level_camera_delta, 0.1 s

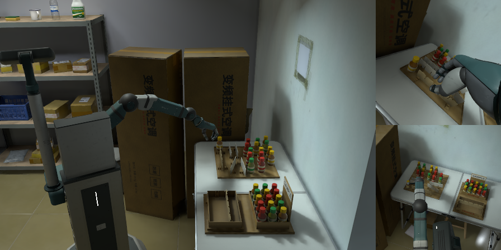R 117 908 1821, 6 98 19, 98 -9 17, 18, tips 15 30 125, 21 63 126, 4 63 125. Base. Camera 1063, -1 41 91, 100 2 0

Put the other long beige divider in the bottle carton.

R542509480506512500499t500500500i500500499m500500500 B500500500
